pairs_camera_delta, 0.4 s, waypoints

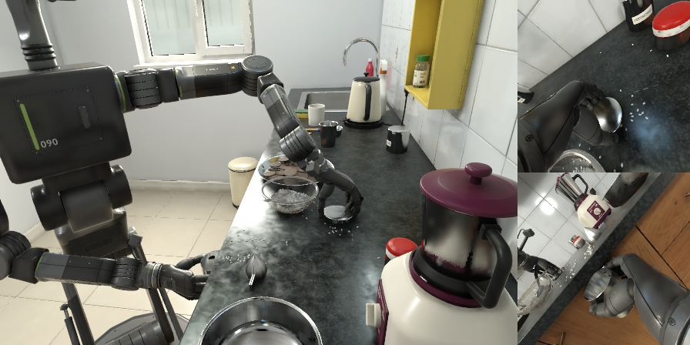R -104 233 832, 84 -20 50, 54 32 -78, 68, tips 15 6 125, 20 88 125, 4 89 125, -12 90 122, -28 89 109. L 213 107 882, 6 92 39, -100 7 -1, 72, tips 15 -2 124, 22 -89 125, 4 -89 125, -13 -82 121, -28 -84 109. Camera 1410, -6 -90 -42

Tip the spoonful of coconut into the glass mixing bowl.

R: position x=+0 y=+0 z=-1 grip=-15 thumb thumb_x=+1 thumb_y=+22 thumb_z=-1 index index_x=+0 index_y=-11 index_z=+0 middle middle_x=+0 middle_y=-6 middle_z=-1 ring ring_x=+0 ring_y=-3 ring_z=+0 little little_x=+0 little_y=+0 little_z=+0 | L: position x=-36 y=+34 z=-68 grip=-15 thumb thumb_x=+1 thumb_y=-31 thumb_z=-2 index index_x=-1 index_y=+18 index_z=-1 middle middle_x=+0 middle_y=+9 middle_z=-1 ring ring_x=+0 ring_y=+3 ring_z=-1
